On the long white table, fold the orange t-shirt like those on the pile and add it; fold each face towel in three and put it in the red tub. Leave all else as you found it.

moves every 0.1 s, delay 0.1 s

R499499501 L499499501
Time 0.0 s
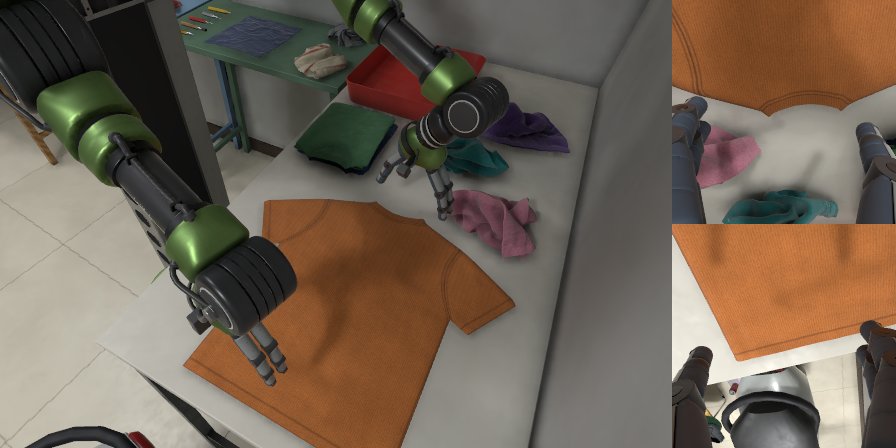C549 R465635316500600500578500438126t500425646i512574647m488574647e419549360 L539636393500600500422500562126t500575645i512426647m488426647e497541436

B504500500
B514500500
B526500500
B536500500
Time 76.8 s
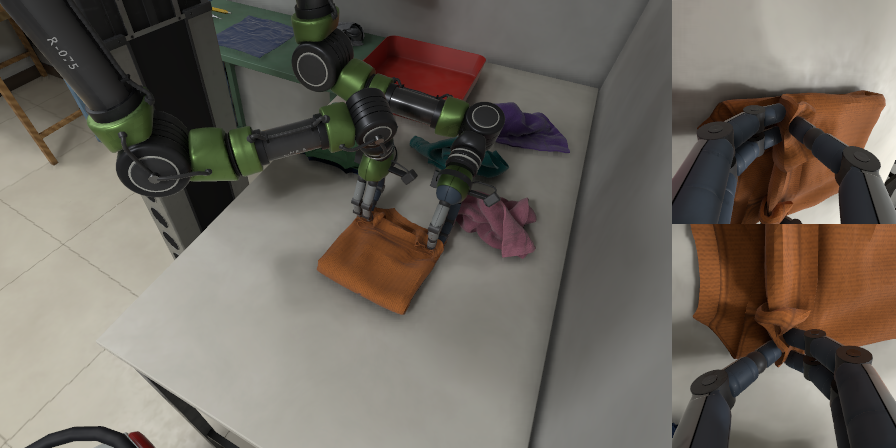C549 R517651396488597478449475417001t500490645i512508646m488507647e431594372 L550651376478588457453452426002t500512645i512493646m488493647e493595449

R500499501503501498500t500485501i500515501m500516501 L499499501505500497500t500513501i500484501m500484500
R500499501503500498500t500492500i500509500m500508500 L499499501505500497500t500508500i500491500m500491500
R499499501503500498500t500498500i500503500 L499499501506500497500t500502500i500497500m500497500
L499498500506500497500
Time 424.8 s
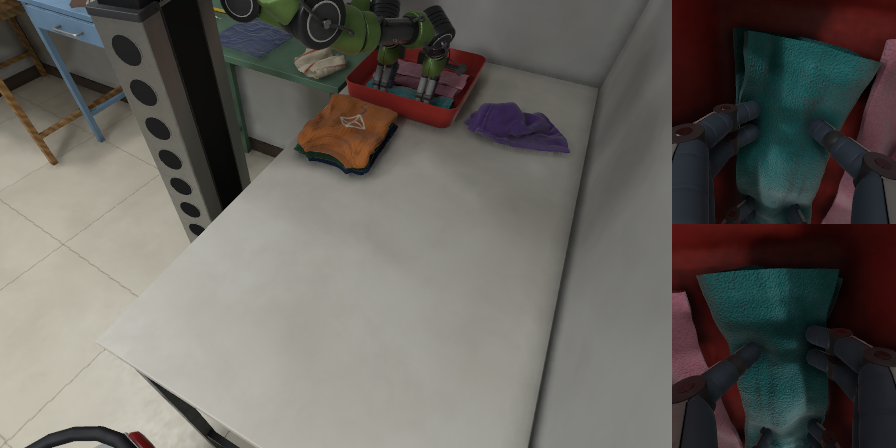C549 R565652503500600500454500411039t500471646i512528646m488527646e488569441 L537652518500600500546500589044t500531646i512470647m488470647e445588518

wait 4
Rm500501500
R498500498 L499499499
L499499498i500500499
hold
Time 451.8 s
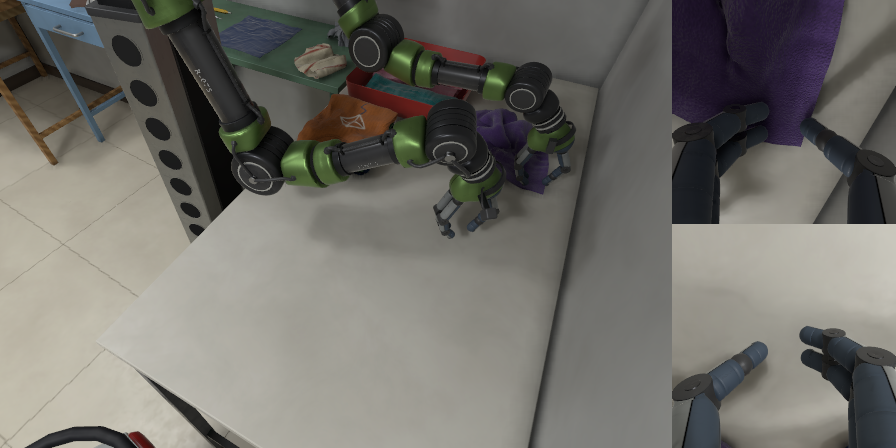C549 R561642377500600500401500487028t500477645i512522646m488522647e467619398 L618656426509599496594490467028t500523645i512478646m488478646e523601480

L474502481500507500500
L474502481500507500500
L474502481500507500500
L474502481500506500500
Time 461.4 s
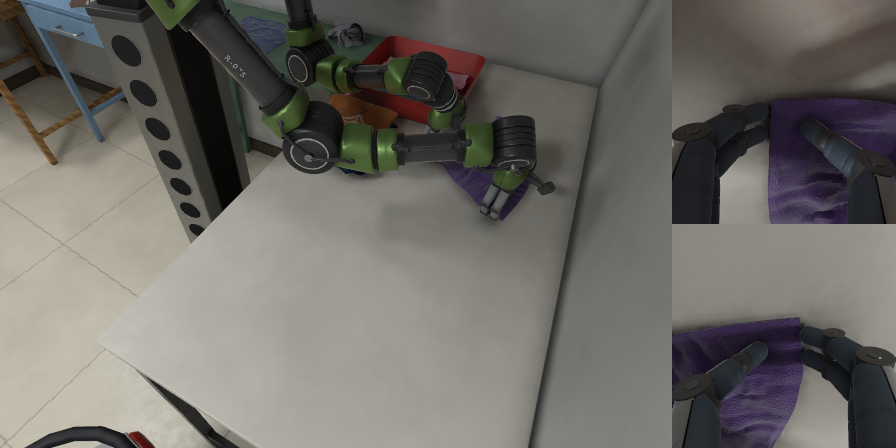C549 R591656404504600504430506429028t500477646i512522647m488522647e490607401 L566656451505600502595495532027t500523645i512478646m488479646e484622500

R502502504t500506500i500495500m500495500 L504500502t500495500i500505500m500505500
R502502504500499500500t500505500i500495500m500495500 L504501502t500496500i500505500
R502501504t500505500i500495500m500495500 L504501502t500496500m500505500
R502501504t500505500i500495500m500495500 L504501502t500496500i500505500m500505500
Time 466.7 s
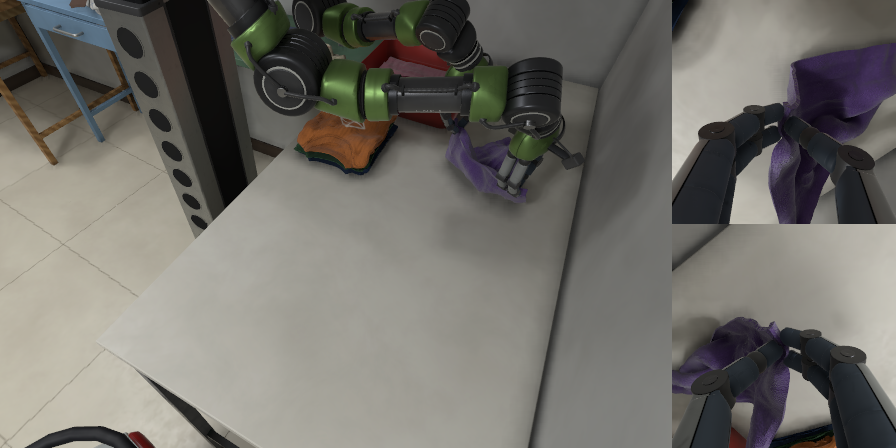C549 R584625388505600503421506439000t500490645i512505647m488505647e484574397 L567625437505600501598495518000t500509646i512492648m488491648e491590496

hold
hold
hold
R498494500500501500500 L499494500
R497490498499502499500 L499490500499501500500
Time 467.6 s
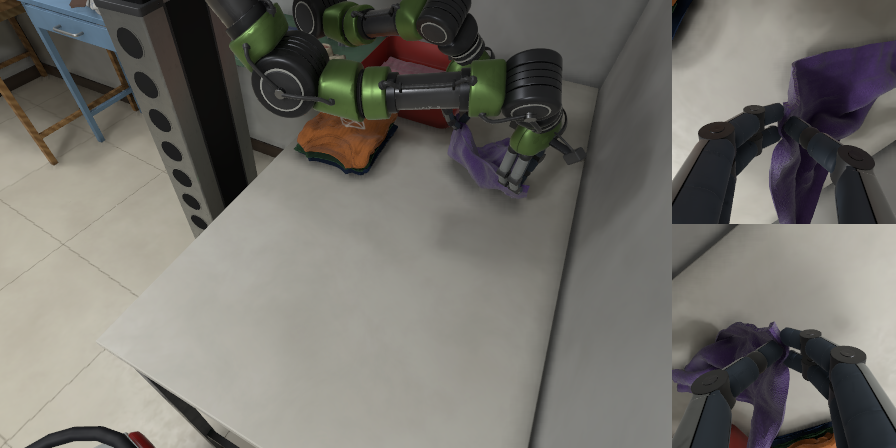C549 R584621387506600502420506441000t500490645i512505647m488505647e483575397 L567621436506600500598494517000t500509646i512492648m488491648e491590495

R493469491497507499500 L501469495498505498500
R491466490497508498500 L501467493498505498500
R490464488497509498500 L501464492498506498500
R489463487498510498500 L502463490498507498500
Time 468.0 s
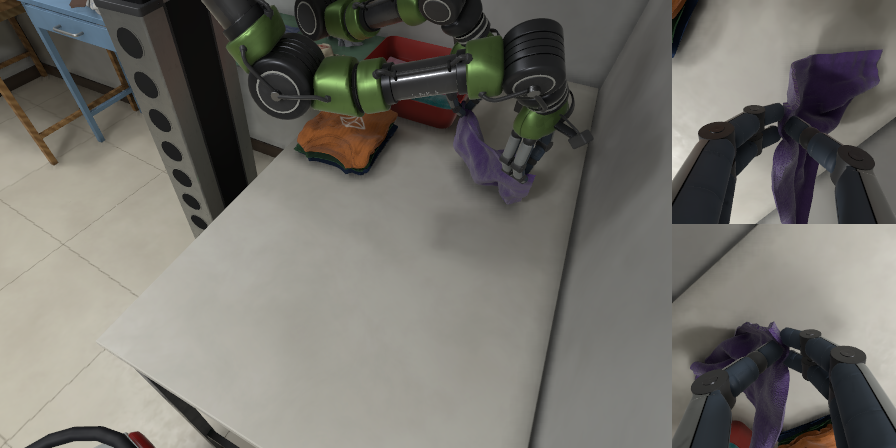C549 R582612384507600499415505447000t500490645i512505647m488505647e481576397 L568612435507600498599493512000t500509646i512492648m488491648e492589494

R488463485498511497500 L502463489499507498500
R487463484499511497500 L503464488499508497500
R486465483499512497500 L503464486499508497500
R486465482499512497500 L503464485499508497500
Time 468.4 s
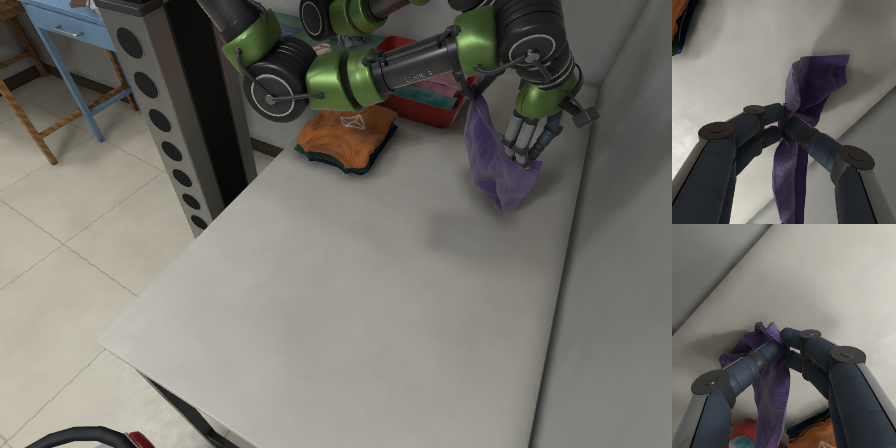C549 R579600380510599496410507457000t500490645i512505647m488505647e479577397 L569600431510599495599491504000t500509646i512492648m488491648e496588490

R484466481499513497500 L503464483499509497500
R483466480500513496500 L504465481499509496500
R481467478500514496500 L504465478500510496500
R480468477500514496500 L505466476500510496500
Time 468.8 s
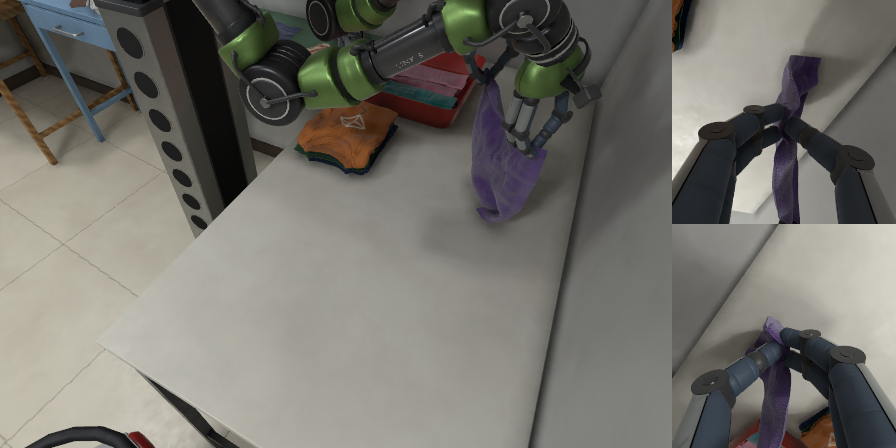C549 R574589373513599493405510470000t500490645i512504647m488505647e478577395 L570588426513599493599487495000t500509646i512492648m488491647e500585484

R480469476500514496500 L505468474500510496500
R480471475501514496500 L506471473500510496500
R481474474501514496500 L506474472500510496500
R481476473501515496500 L507477471500510496500
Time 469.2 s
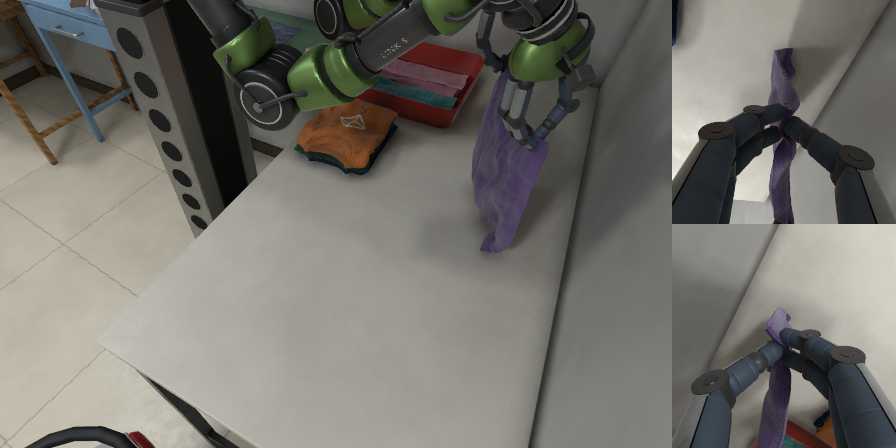C549 R568579365516598492402515485000t500490645i512504647m488505647e477578393 L573578417516598492597483484000t500509646i512492648m488491647e505581476

R482479473501515497500 L507480470500510496500
R482481473501514497500 L507482469500510496500
R484483473501513497500 L507484469500509496500
R484485473501513496500 L507486469500509497500
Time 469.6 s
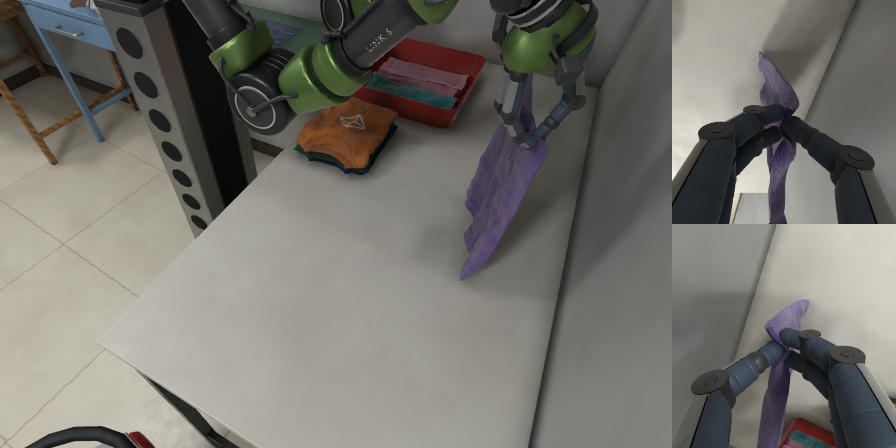C549 R562572356519598491402519502000t500490645i512504647m488505647e476578390 L575571407519598491594479473000t500509646i512492648m488492647e508577470

R486487475501512497500 L507488470500508497500
R487490476501511497500 L506490472500507498500
R489492479501510498500 L506492475500506498500
R490493482501509498500 L505494478500505498500
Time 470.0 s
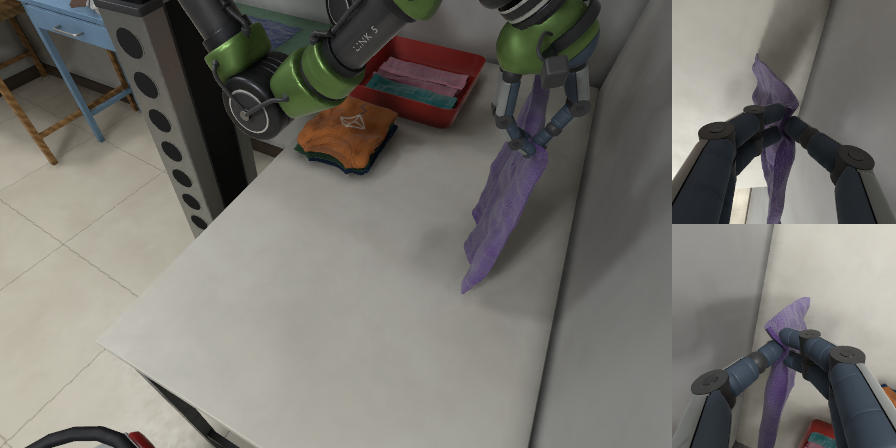C549 R558568347521597489404523515000t500490645i512504647m488505647e475577386 L578567397521597489590476464000t500509646i512492648m488492647e511572464

R491495485500507498500 L505496482500504498500
R493496488500506498500 L503497486500503498500
R495497493 L502498491
hold
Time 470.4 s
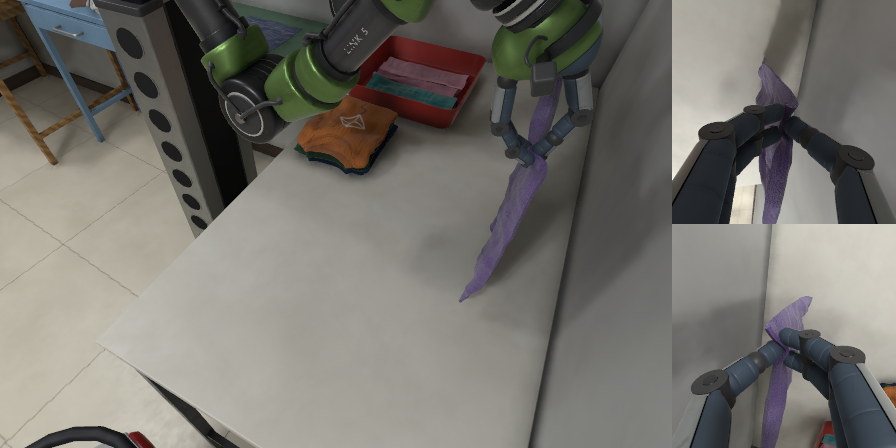C549 R555566341523597488406525524000t500490645i512504647m488505647e474577384 L580566390523597489588475459000t500509646i512493648m488492647e512569460

L500499500499501500500
hold
hold
hold
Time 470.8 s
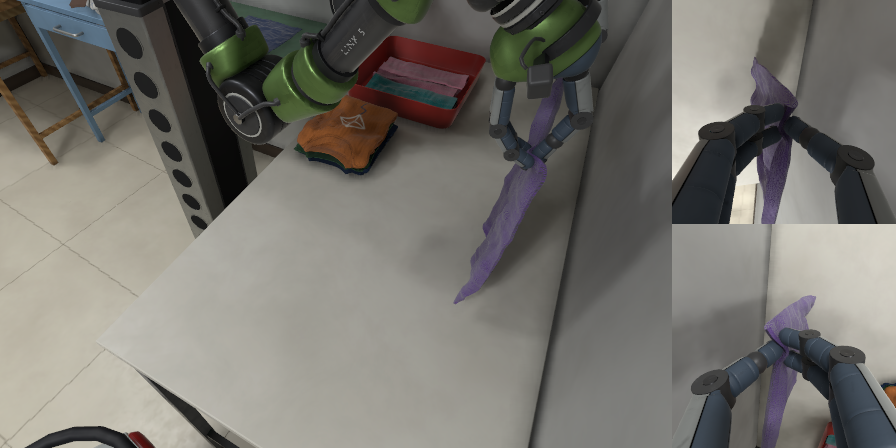C549 R555566340523597488407525526000t500490645i512504647m488505647e473577384 L580566388523597488587474458000t500509646i512493648m488492647e513569459

hold
hold
R499499502 L500498502
hold
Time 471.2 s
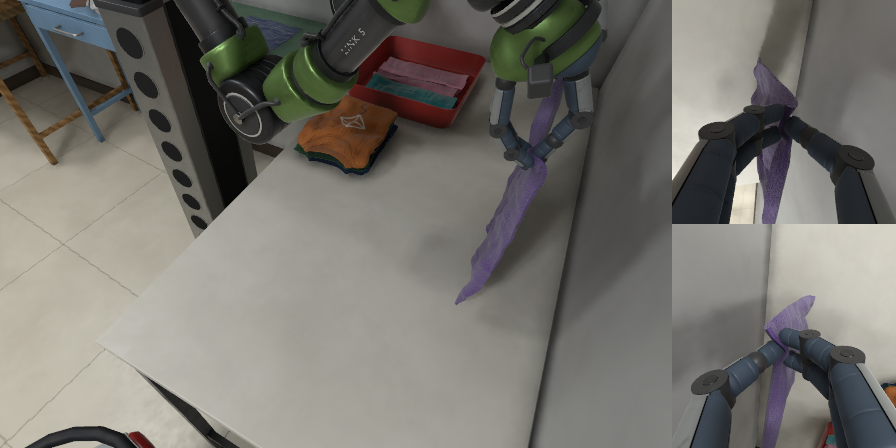C549 R555566340523597488407525526000t500490645i512504647m488505647e473577384 L580566388523597488587474458000t500509646i512493648m488492647e513569459

L500498503
hold
hold
hold
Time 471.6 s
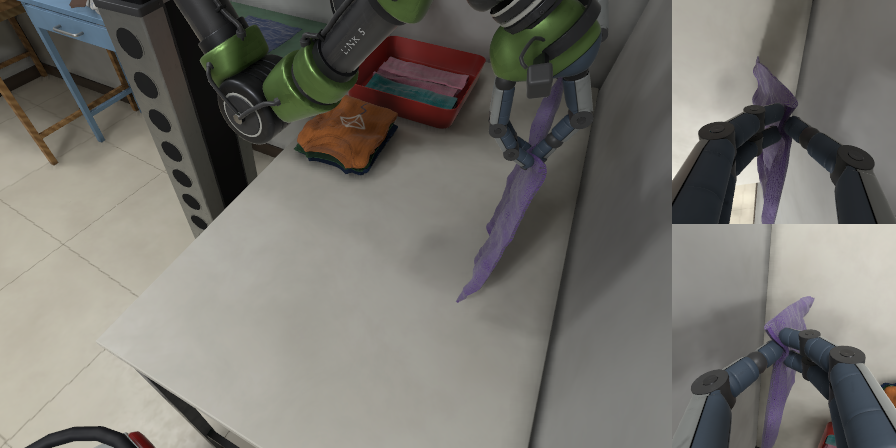C549 R555566340523597488407525526000t500490645i512504647m488505647e473577384 L580566389523597488587474458000t500509646i512493648m488492647e513569459

hold
hold
hold
hold
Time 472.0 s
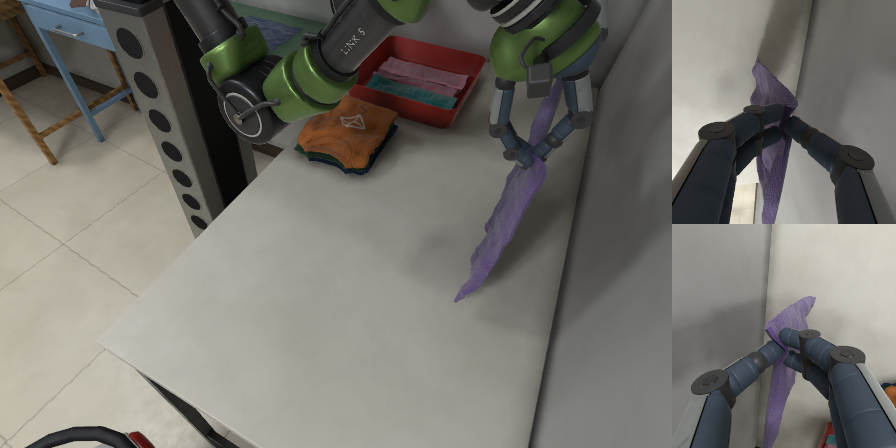C549 R555566340523597488407525526000t500490645i512504647m488505647e473577384 L580566389523597488587474458000t500509646i512493648m488492647e513569459

hold
hold
hold
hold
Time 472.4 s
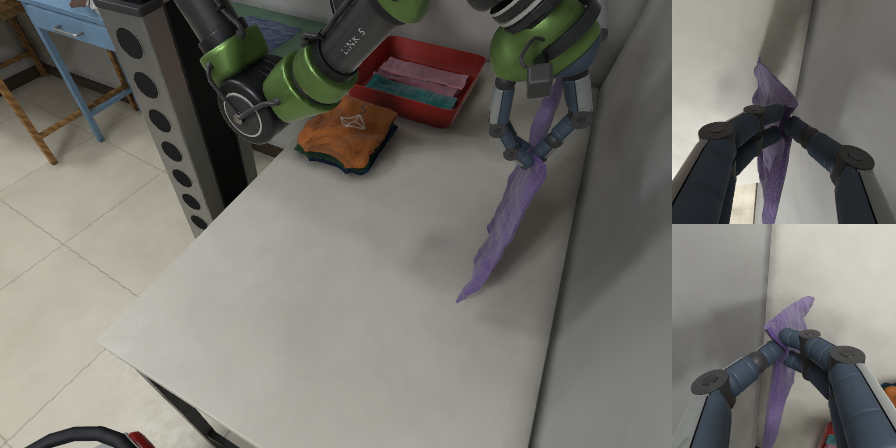C549 R555566340523597488407525526000t500490645i512504647m488505647e473577384 L580566389523597488587474458000t500509646i512493648m488492647e513569459

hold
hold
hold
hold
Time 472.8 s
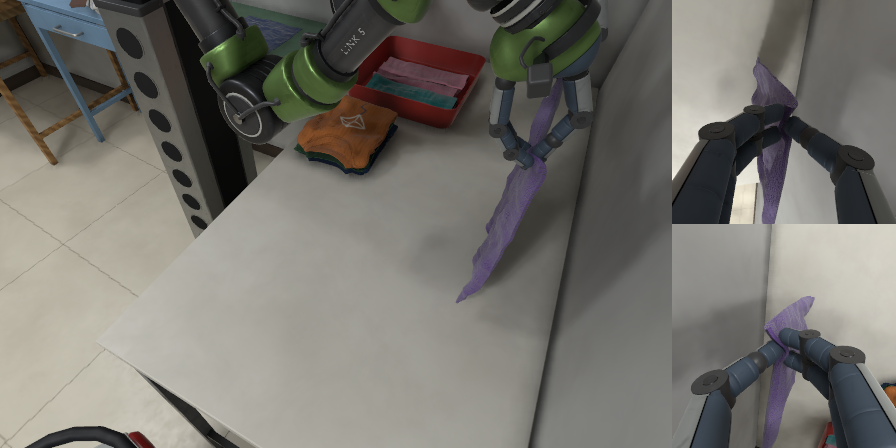C549 R555566340523597488407525526000t500490645i512504647m488505647e473577384 L580566389523597488587474458000t500509646i512493648m488492647e513569459

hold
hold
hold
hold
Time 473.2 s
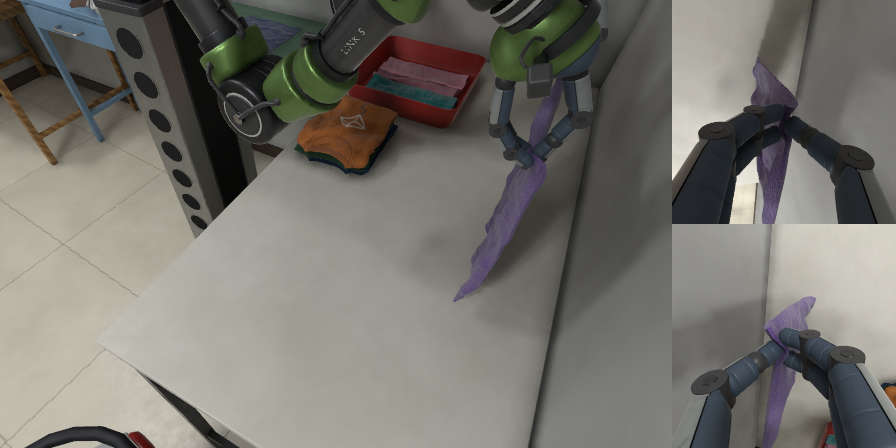C549 R555566340523597488407525526000t500490645i512504647m488505647e473577384 L580566389523597488587474458000t500509646i512493648m488492647e513569459

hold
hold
R500499501 L500499501
R504499499 L504500499
R509500497 L509500497
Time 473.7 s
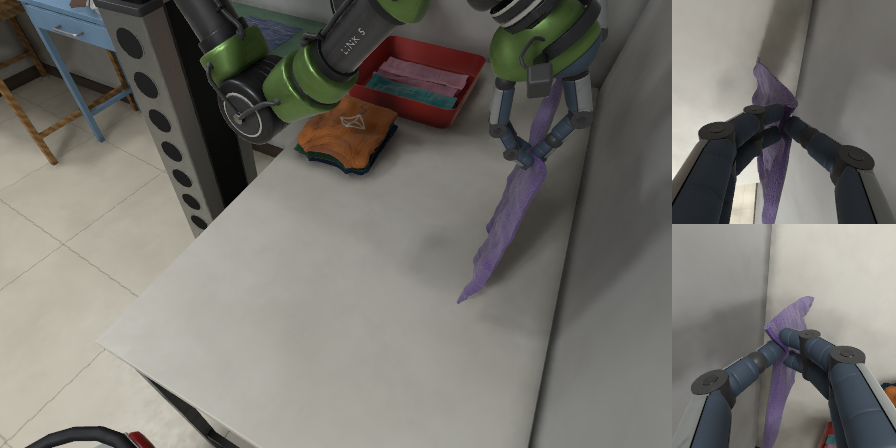C549 R555566340523597488407525526000t500490645i512504647m488505647e473577384 L580566389523597488587474458000t500509646i512493648m488492647e513569459

R514500494500501500500 L514501494501500500500
R517501493 L517501493
R517502492 L517503493
R515504493500501499500 L515505494
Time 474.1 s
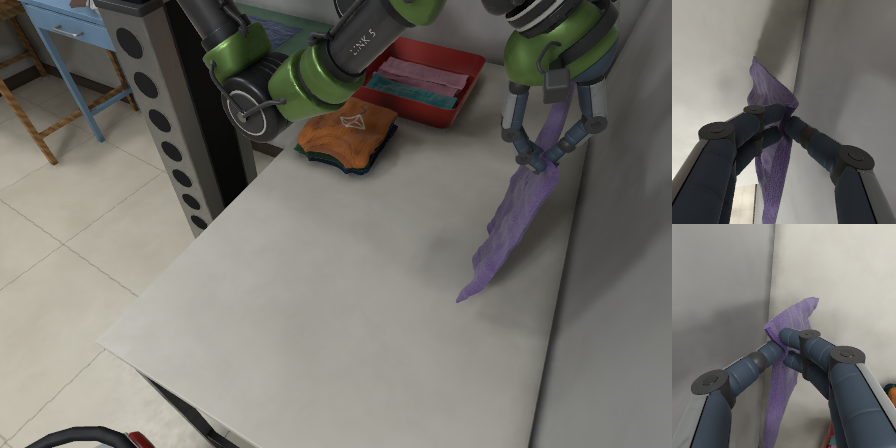C549 R559566339523597488407525526000t500490645i512504647m488505647e476575383 L584566387523597489587475458000t500509646i512493648m488492647e515566458

R511509495 L511510496499500499500
R507514498500501498500 L506515498499500498500
R502520500499500497500 L502520501498500496500
R497523503498500495500 L496523504498500495500
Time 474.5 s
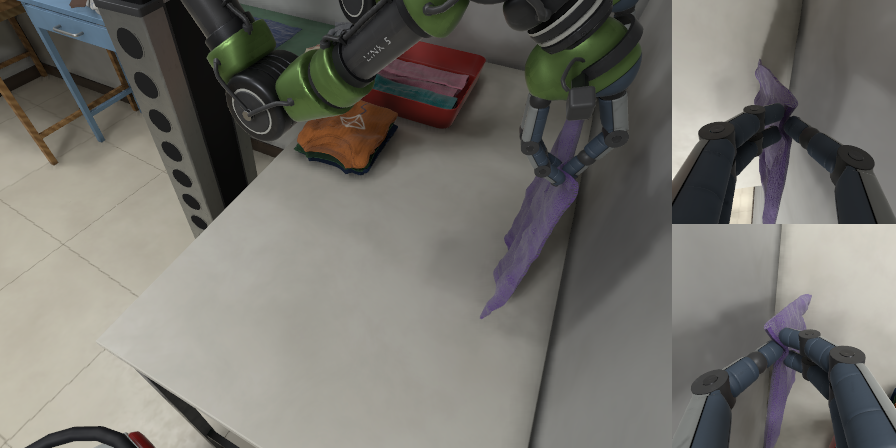C549 R563569336523597488407526527000t500490645i512504647m488505647e477575383 L589569385523597488587474458000t500509646i512493648m488492647e516565458

R487521508497500494500 L486521509497500494500
R476517514496500494500 L476517514497500494500
R468514518497500495500 L469514518497500495500
R465514519497500496500 L466514520498500496500
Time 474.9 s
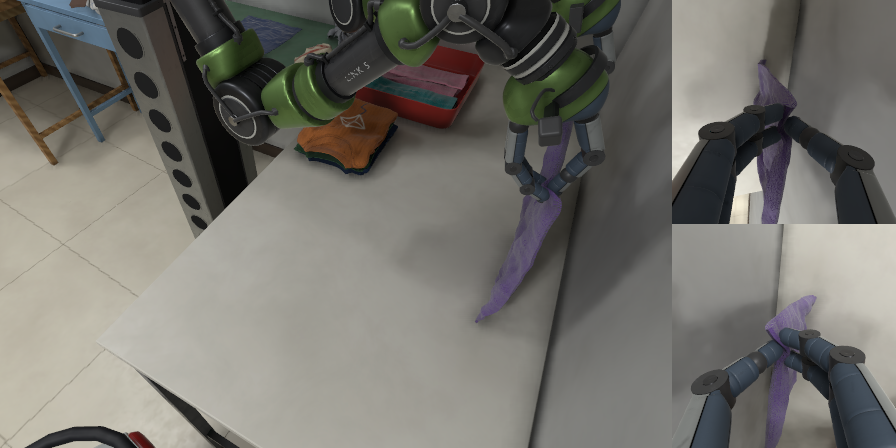C549 R561576338529595486409531526000t500490645i512504647m488505647e469580387 L586576386529595486585468459000t500509646i512493648m488492647e511572463

R467516518498500497500 L467516519498500497500
R470519517 L470520517
R473521515 L473522516
R474523515500500499500 L474523515500500499500
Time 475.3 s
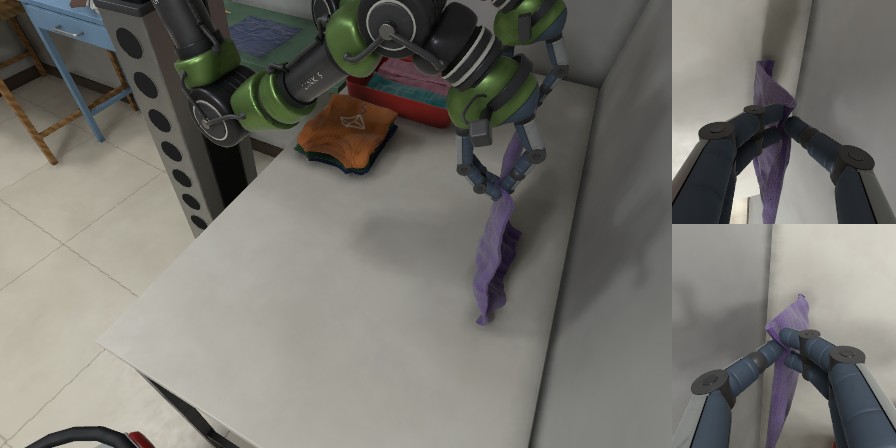C549 R550581343533593483410536525000t500490645i512504647m488505647e457587394 L575581392533593484584464460000t500509646i512493648m488492647e502580471

R474524515 L474524515
R473525515 L474524515
R473524515 L474524515
R474524514 L474525515
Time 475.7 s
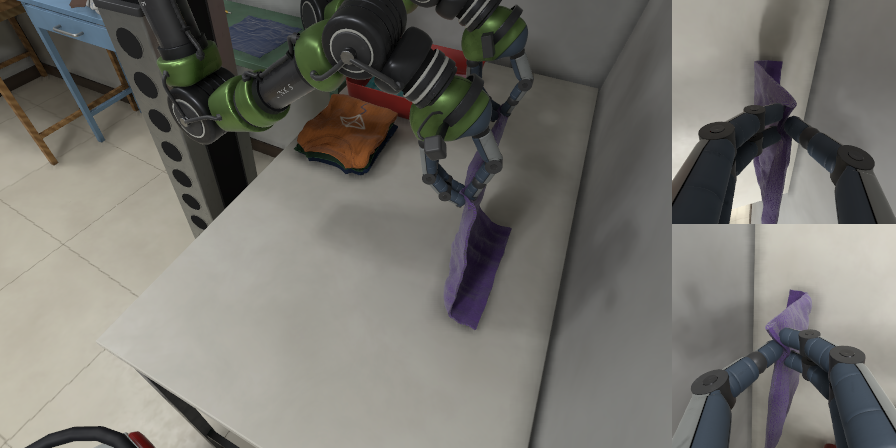C549 R542589348533593483410537525000t500490645i512504647m488505647e446590401 L567589396533593483584463460000t500509646i512493648m488492647e495585479

R475524514 L475525514
R475525514500500501500 L476526514500500501500
R475526514 L476526514
R475526514501500502500 L475525514501500502500
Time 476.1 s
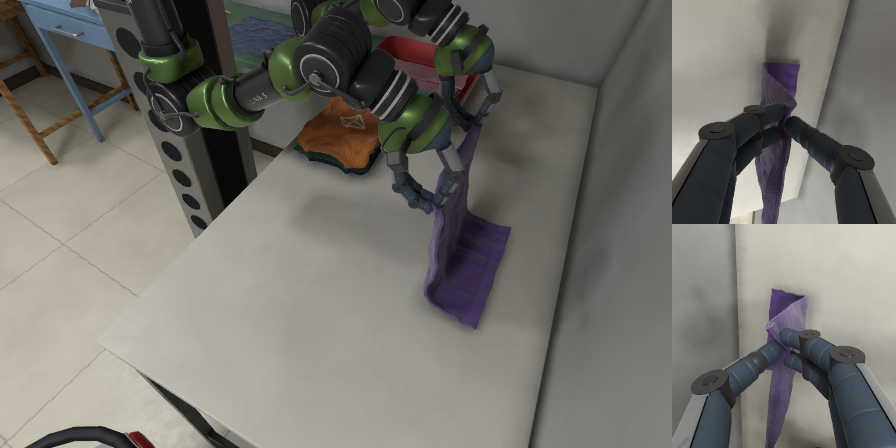C549 R533597352533593483410537525000t500490645i512504647m488505647e435592408 L559597400533593484584463460000t500509646i512493648m488492647e490588487

R475525514501500502500 L475525514501500502500
R475525514501500502500 L475525514501500502500
R475524514501500502500 L475525515501500502500
R475524514501501503500 L475524515501500503500
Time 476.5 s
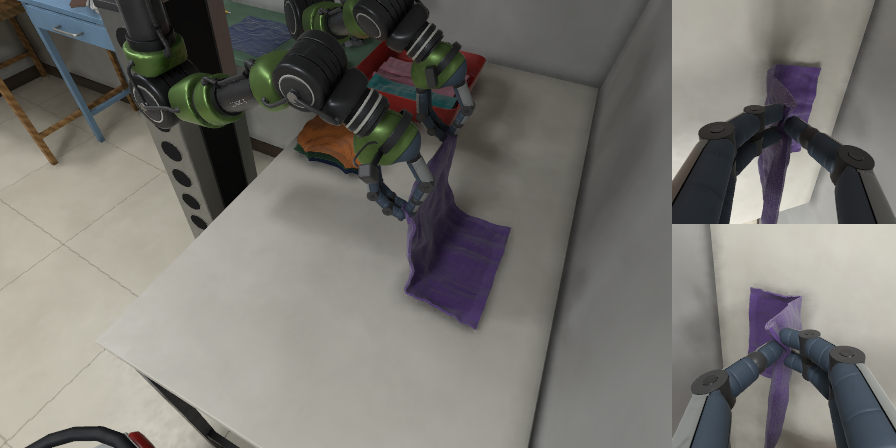C549 R525606356531594484410535525000t500490645i512504647m488505647e425592414 L551606405531594484584465460000t500509646i512493648m488492647e485590494

R474523514502501504500 L474523515502500504500
R474523514502500504500 L474523515502500504500
R474523514503500505500 L474523515503500505500
R474522514503500505500 L474522514503500505500
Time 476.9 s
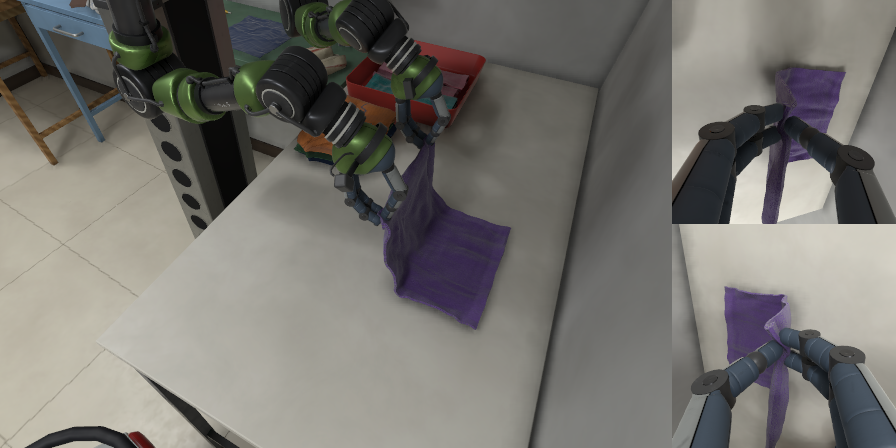C549 R517614361528595486409531526000t500490645i512504647m488505647e417591420 L542614409528595486586469459000t500509646i512493648m488492647e481591501

R475521514503500506500 L475521514503500505500
R476519513503500506500 L476520513503500506500
R477518513503500506500 L478518513503500506500
R478517512503500506500 L480516512503500506500
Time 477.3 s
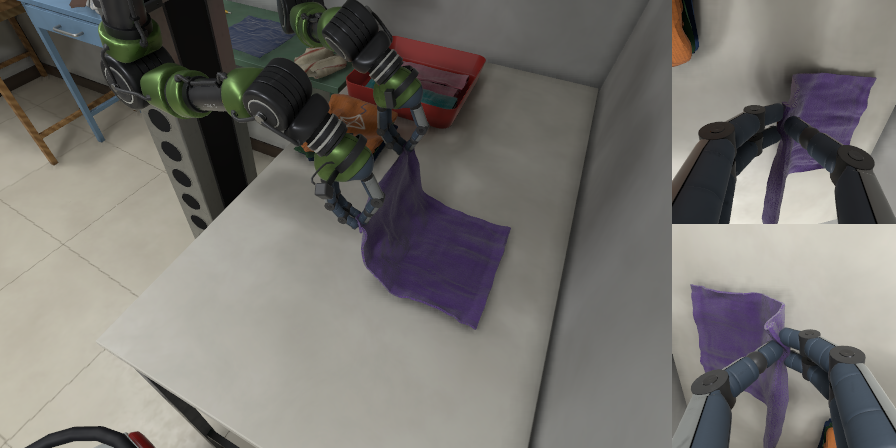C549 R509621365522597489407524527000t500490645i512504647m488505647e411589424 L534621413523597489587475458000t500509646i512493648m488492647e479592506

R480515511503500506500 L481515511503500506500
R482513510503500506500 L482513510503500506500
R485511508503500505500 L484511509503500506500
R486509507502500505500 L486510508503500505500
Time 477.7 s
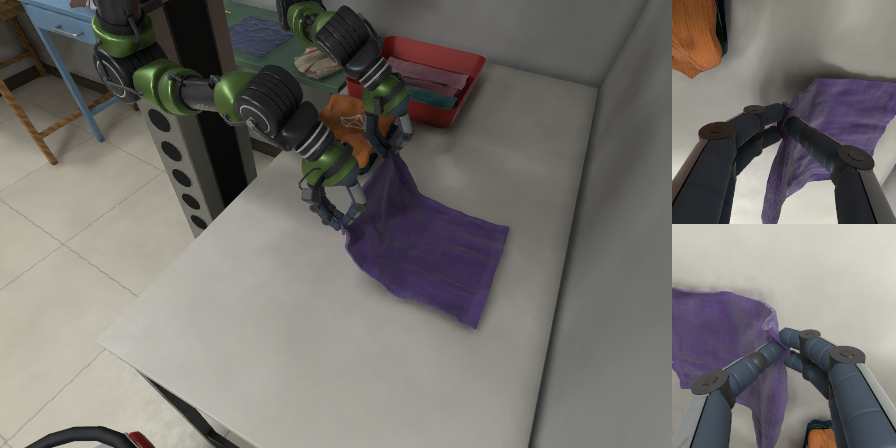C549 R502626368516598492405517528000t500490645i512504647m488505647e407588427 L528626417516598492589482457000t500509646i512493648m488492647e478592509

R488508506502500504500 L488509507503500505500
R489507506502500504500 L490507506
L493504504
hold
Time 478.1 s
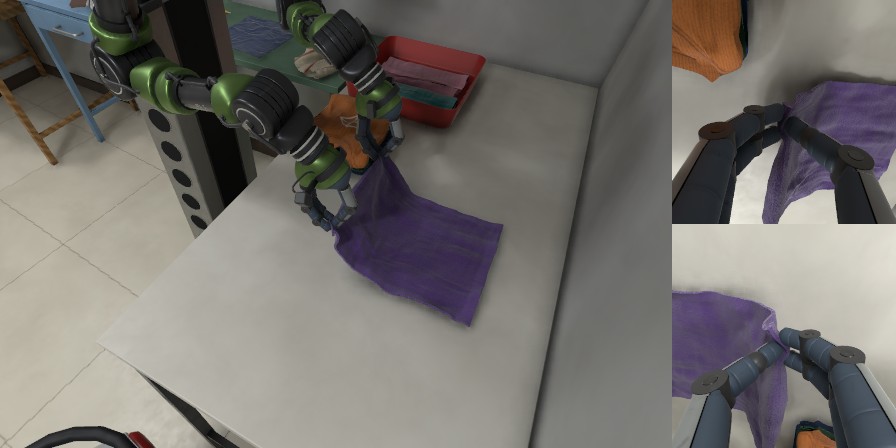C549 R498630370511599495405512528000t500490645i512504647m488505647e406587428 L524630419511599495590488457000t500508646i512493648m488492647e477592510

Rt500512495 L498500501500500501500
hold
hold
hold
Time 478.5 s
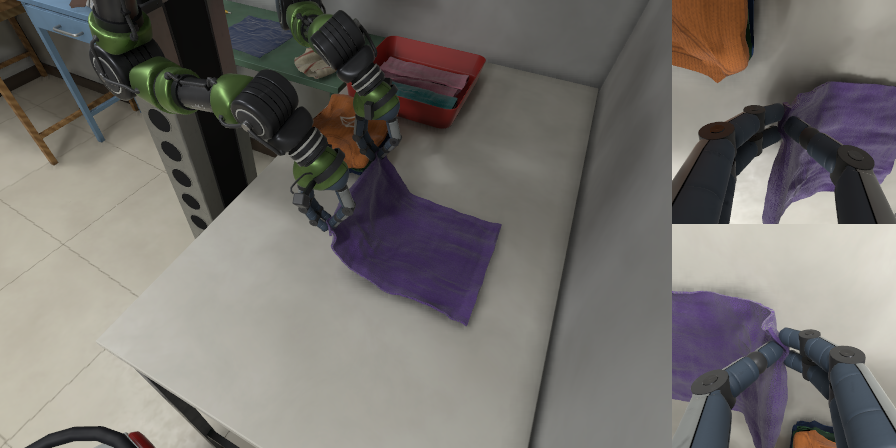C549 R497630371509599495405510528000t500490645i512504647m488505647e406587428 L523630420510599496590489457000t500508646i512492648m488492647e477592511

hold
hold
hold
L500500500
R499500500
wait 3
R501500500500500501500 L501500501501500501500
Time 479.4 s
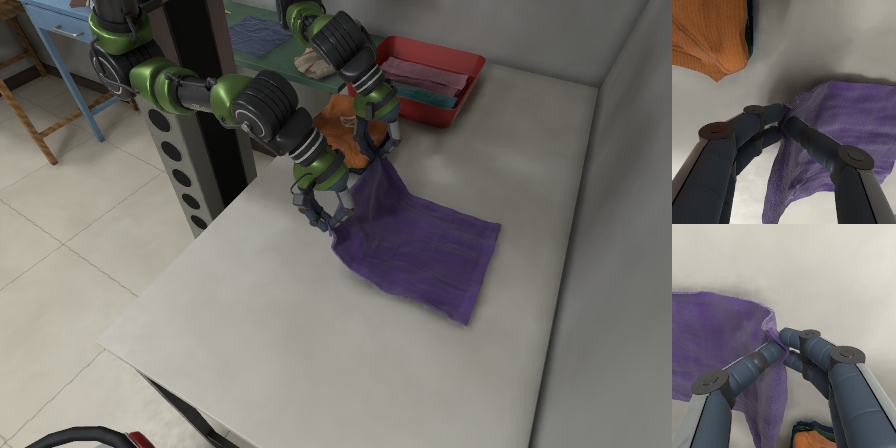C549 R497630371509599495405510528000t500490645i512504647m488505647e406587428 L523630419509599496590490457000t500508646i512492648m488492647e477592511

R503501500501501502500 L502502501501501502500
R505503500502501503500 L504503500502501503500
R506504500502501505500 L506504500502502504500
R507506500503501506500 L507505499503502505500
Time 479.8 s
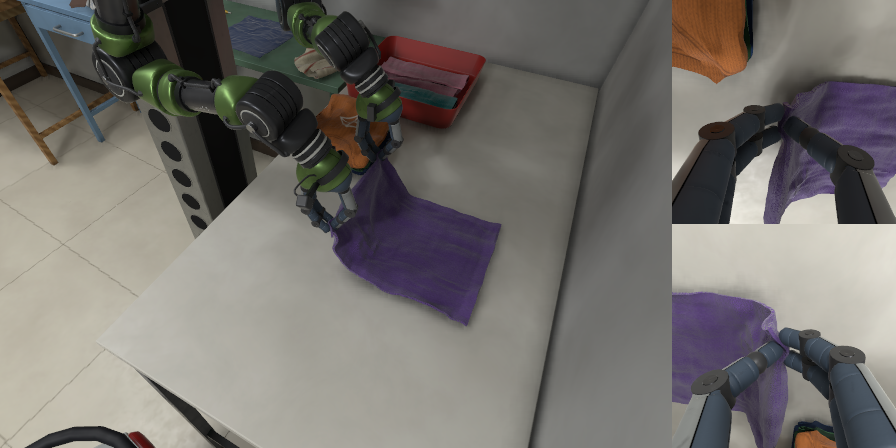C549 R498631371507600497405508529000t500490645i512504647m488505647e407588427 L524631419507600497590492456000t500508646i512492648m488492647e478592510

R508505499503501506500 L509505499503502506500
R509506498504501507500 L510506498503501507500
R510506496504501508500 L510505497504501508500
R512505495504501509500 L511506496504501508500
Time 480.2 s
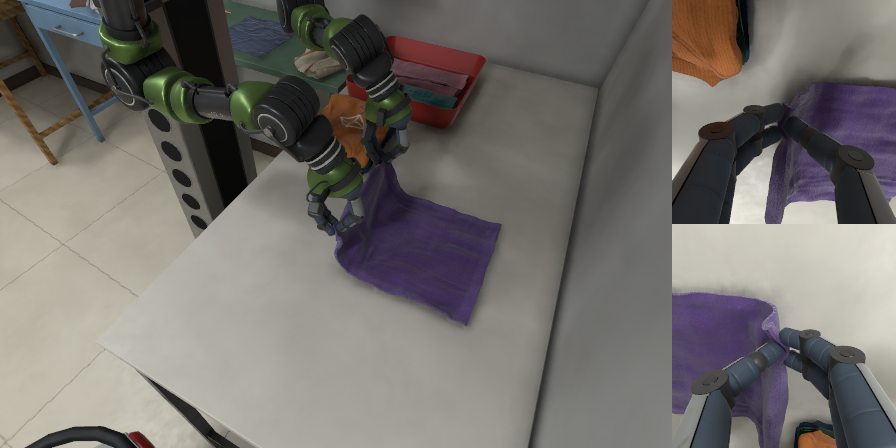C549 R501633370500600500405500530000t500490645i512504647m488506647e412590423 L526633419500600500589500454000t500508645i512492648m488491647e479592506

R513504494505500509500 L512504494505501509500
R514504494505500509500 L514504494505500509500
R514503493505500509500 L514503493505500509500
R514503493505500509500 L514503493505500509500
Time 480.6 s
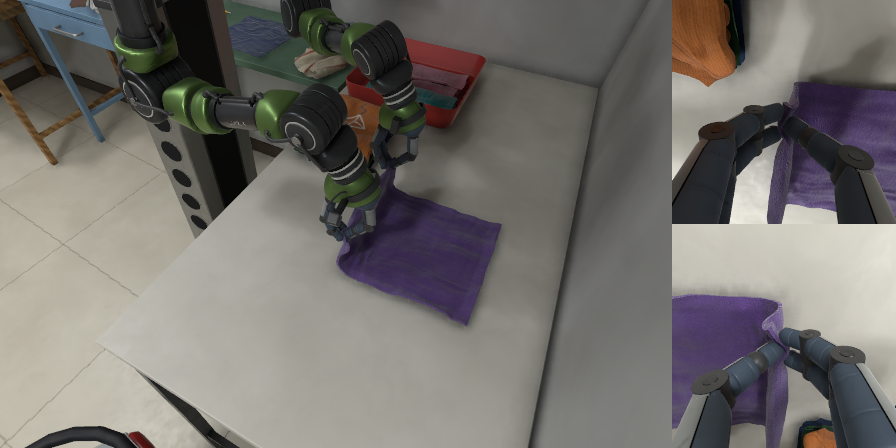C549 R505635368489599506405488530000t500490645i512504647m488506647e421591417 L530635417490599506588512454000t500508645i512492648m488491648e483591499

R514503493505500509500 L514503493505500509500
R513504493505500509500 L514504493505500510500
R513504493505500509500 L514505494505500510500
R513505493505500510500 L513505494505500509500
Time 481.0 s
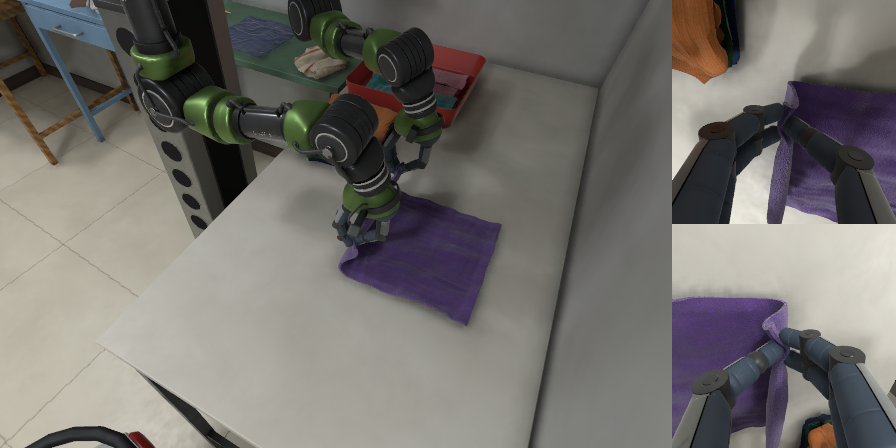C549 R510636366479597511407477529000t500491645i512504647m488506647e431592410 L535636414479597511586524455000t500508645i512492648m488491648e488589491

R513505494505500510500 L513505494505500509500
R512506494505500510500 L512506494504500509500
R512506494504500509500 L513507494504500509500
R513507494504500509500 L513508494505500509500
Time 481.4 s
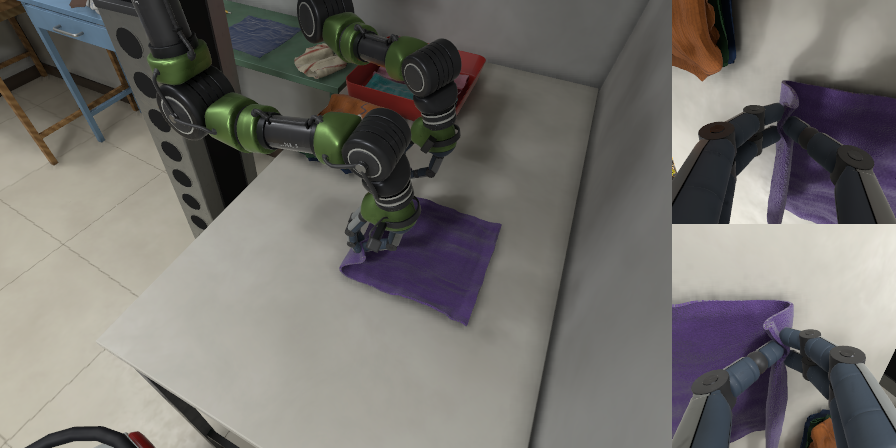C549 R514638364468593517411465527000t500491645i512505647m488506647e441591404 L539638412469594517583535457000t500508645i512492648m488491648e494587484

R514508494505500509500 L514508494505500509500
R515510493505500509500 L515510493505499510500
R517512491505500510500 L517512492505500510500
R518515490505500510500 L518515491505500510500
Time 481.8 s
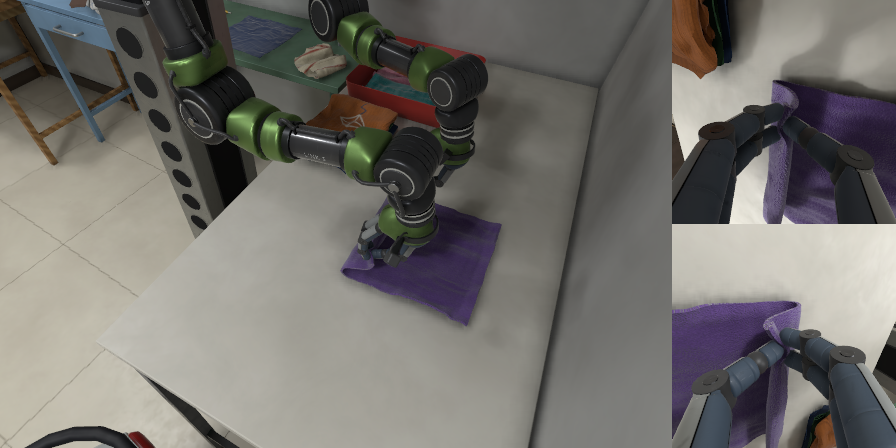C549 R518641361459588522415454525000t500491645i512505647m488506647e451589399 L543641410459588522578547459000t500508645i512492648m488491648e501582476

R518516490505500509500 L519516491505500509500
R516516492504500507500 L517516493504500507500
R514516493 L515515494502500505500
R511514495501500503500 L511515495
